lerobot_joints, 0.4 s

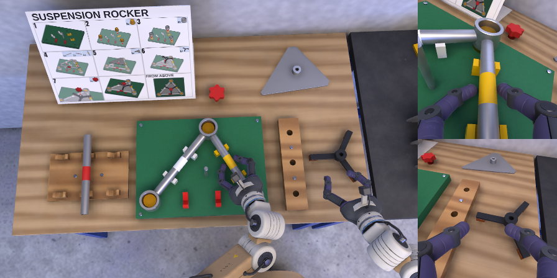R joints 19 25 -32 117 -16 -68 138, 503 -178 122, 79 15 -59, 19 -98 0, 45, tips 0 -31 146, 0 30 146. L joints 43 -6 -76 57 51 -70 151, 571 98 53, 78 28 -57, 49 -83 26, 25, tips 0 20 146, 0 -21 146. Torso joints 573. Base. Camera 321 171 1159, 28 -1 -96, -5 -100 0
{"right_j1.pos": 18.6, "right_j2.pos": 24.5, "right_j3.pos": -31.9, "right_j4.pos": 116.9, "right_j5.pos": -15.9, "right_j6.pos": -68.5, "right_j7.pos": 137.7, "right_grip.pos": 35, "right_thumb_x.pos": 0.0, "right_thumb_y.pos": -31.2, "right_thumb_z.pos": 146.0, "right_index_x.pos": 0.0, "right_index_y.pos": 30.0, "right_index_z.pos": 146.1, "left_j1.pos": 43.3, "left_j2.pos": -6.4, "left_j3.pos": -76.5, "left_j4.pos": 57.1, "left_j5.pos": 51.2, "left_j6.pos": -69.7, "left_j7.pos": 150.7, "left_grip.pos": 20, "left_thumb_x.pos": 0.0, "left_thumb_y.pos": 20.5, "left_thumb_z.pos": 145.6, "left_index_x.pos": 0.0, "left_index_y.pos": -20.9, "left_index_z.pos": 146.3, "t1.pos": 572.7, "forward.pos": 0.0, "left.pos": 0.0, "turn_left.pos": 0.0}

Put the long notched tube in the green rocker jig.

{"right_j1.pos": 18.6, "right_j2.pos": 24.5, "right_j3.pos": -31.9, "right_j4.pos": 116.9, "right_j5.pos": -15.9, "right_j6.pos": -68.5, "right_j7.pos": 137.7, "right_grip.pos": 36, "right_thumb_x.pos": 0.0, "right_thumb_y.pos": -31.4, "right_thumb_z.pos": 146.0, "right_index_x.pos": 0.0, "right_index_y.pos": 30.4, "right_index_z.pos": 146.1, "left_j1.pos": 45.1, "left_j2.pos": -5.6, "left_j3.pos": -77.5, "left_j4.pos": 60.4, "left_j5.pos": 54.0, "left_j6.pos": -73.3, "left_j7.pos": 147.9, "left_grip.pos": 25, "left_thumb_x.pos": 0.0, "left_thumb_y.pos": 23.9, "left_thumb_z.pos": 145.5, "left_index_x.pos": 0.0, "left_index_y.pos": -23.4, "left_index_z.pos": 146.3, "t1.pos": 572.7, "forward.pos": 0.0, "left.pos": 0.0, "turn_left.pos": 0.0}
